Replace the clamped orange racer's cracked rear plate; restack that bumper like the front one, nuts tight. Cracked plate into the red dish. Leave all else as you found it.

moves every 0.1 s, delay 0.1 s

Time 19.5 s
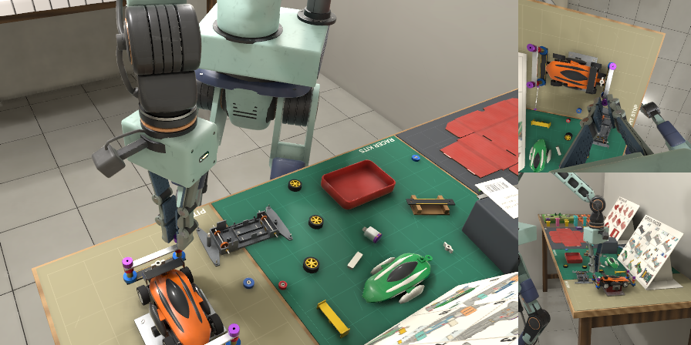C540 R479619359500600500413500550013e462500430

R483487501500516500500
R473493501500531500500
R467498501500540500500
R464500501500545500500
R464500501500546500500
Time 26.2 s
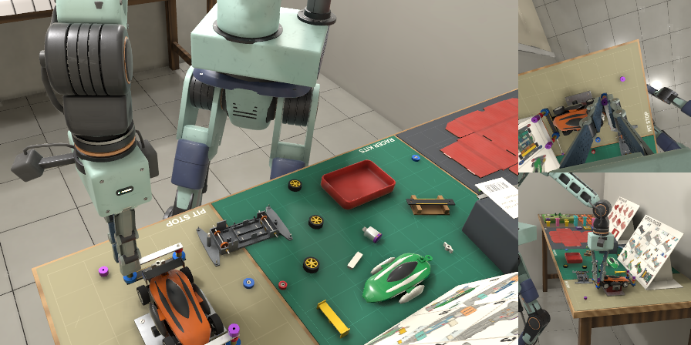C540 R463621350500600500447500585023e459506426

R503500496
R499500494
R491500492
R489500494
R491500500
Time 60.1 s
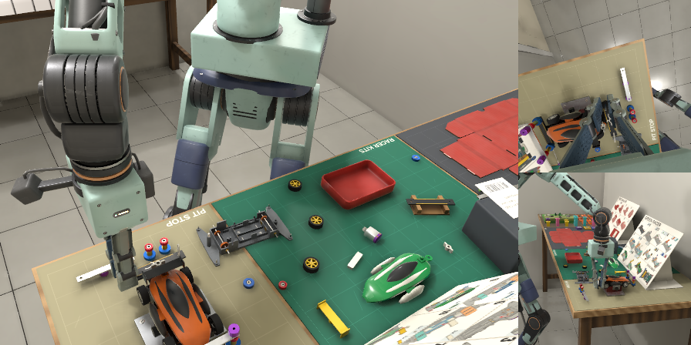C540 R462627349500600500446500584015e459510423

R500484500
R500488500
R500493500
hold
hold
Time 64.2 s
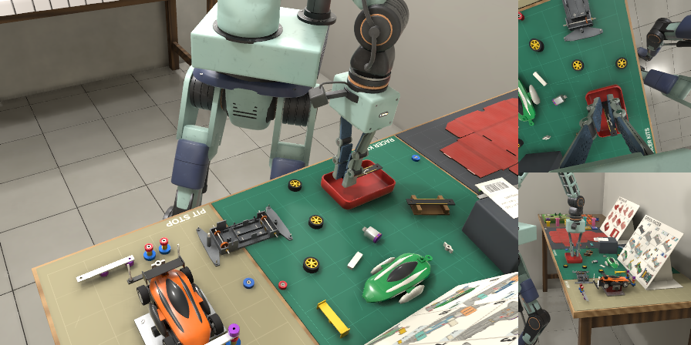C540 R548633410500600500449500586015e509488431

R500513500
R500509500
R500505500
hold
hold
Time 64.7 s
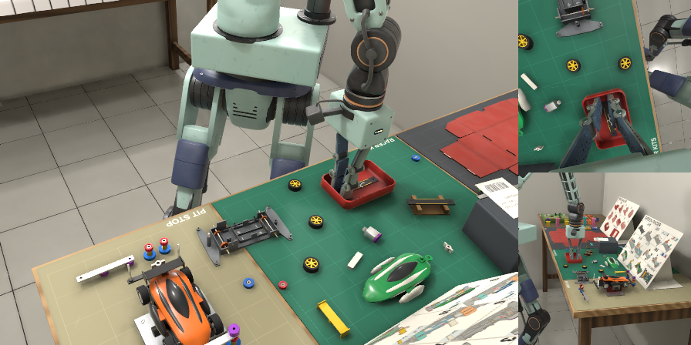C540 R547638410500600500449500586015e512490429

R500503500500500500510
R500502500500500500507
hold
hold
R500498501
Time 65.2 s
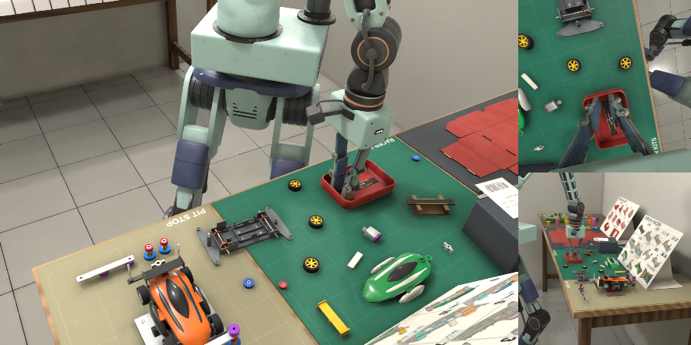C540 R548638409500600500449500586021e511490429

R500488501
R500475500
R501465500
R510468498500504500500
R523480494500510500500
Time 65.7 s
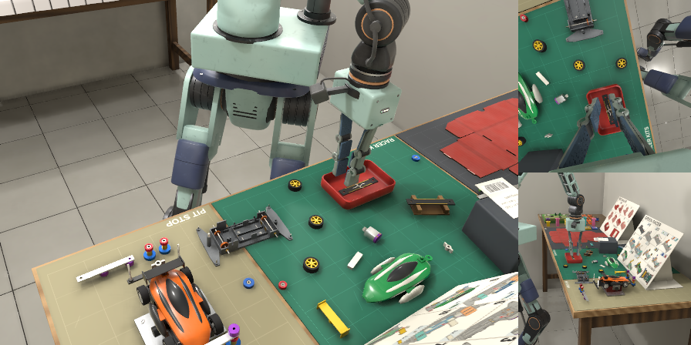C540 R548627410500600499449501586022e507485435

R536491491501516500510
R544498489501522500500
R546500488500524500500
R544500489500523500500
R534502491500517499500
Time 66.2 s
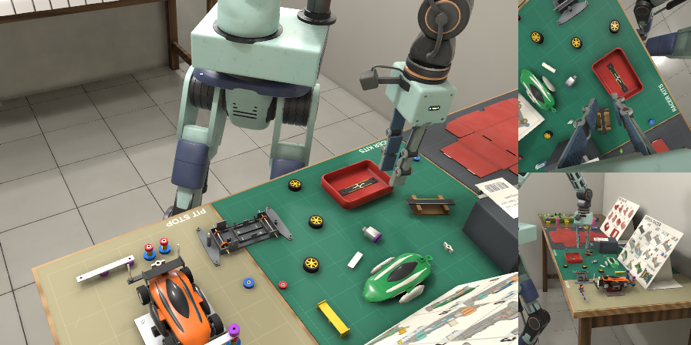C540 R572623405499600500487499599032e520488434

R520506494499509499500
R509507498
hold
R500501500500500500500
R499500499
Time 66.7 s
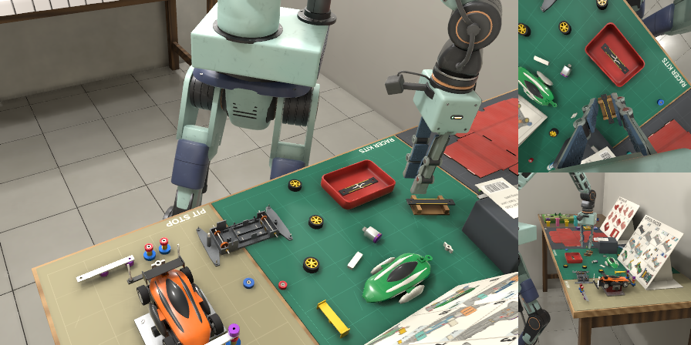C540 R577625404500600500495500600032e524491432

hold
R499505499500500499493
R498514499
R498520498
R499521499
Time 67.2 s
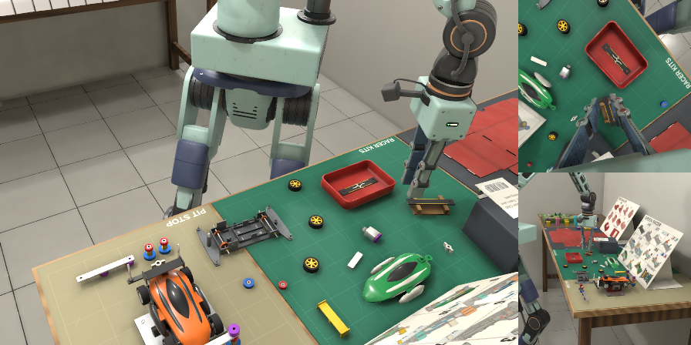C540 R577629403500600500495500600025e525492430

R499517499
R499513500
R500508500
hold
hold
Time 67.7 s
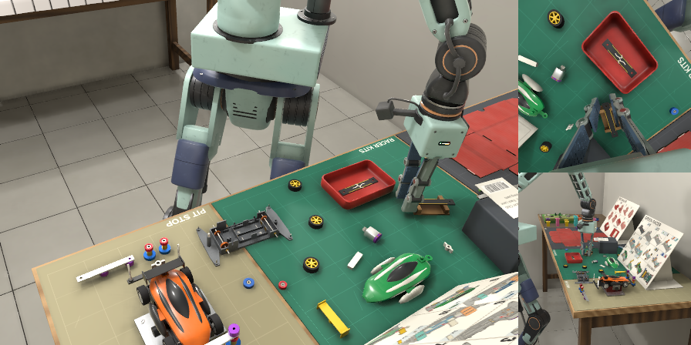C540 R576636403500600500495500600025e528497427

R500500500500500500475
hold
hold
hold
hold
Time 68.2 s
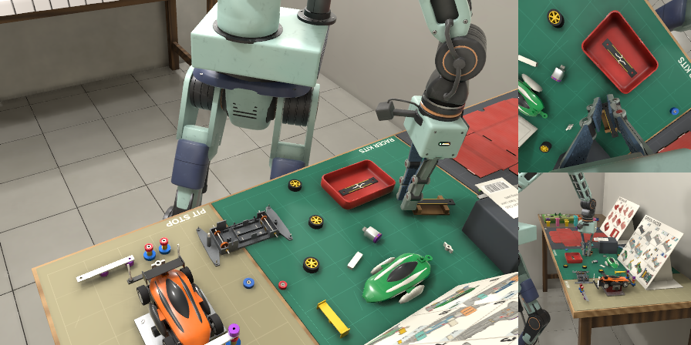C540 R576636403500600500495500600014e528497427

hold
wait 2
R500489500
R500476500
R500463501
R499455500
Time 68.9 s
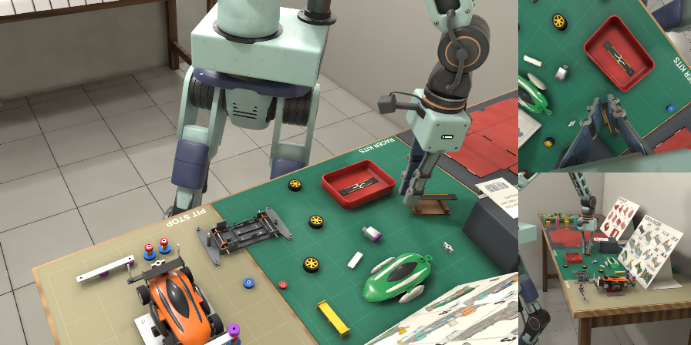C540 R576630403500600500495500600014e524492431

R491459496500499500500
R481472492
R468486486501497500500
R457496482501494501500
R451500480500493501500
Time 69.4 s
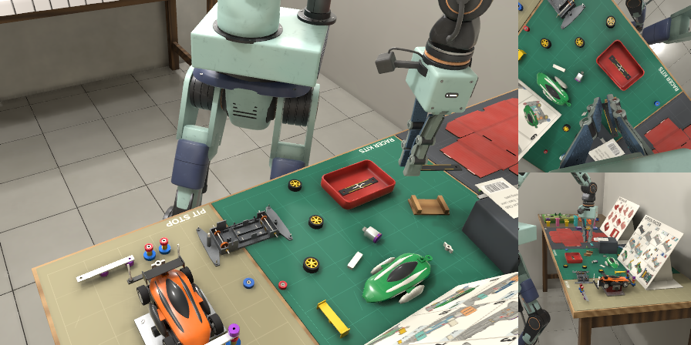C540 R569614399501600500493500600014e515485437

R450501479500494500500e471499499
R452500480500494500500e472500498
R451500480500494501500e474501499
R452500480499494501500
R451501479499493501500
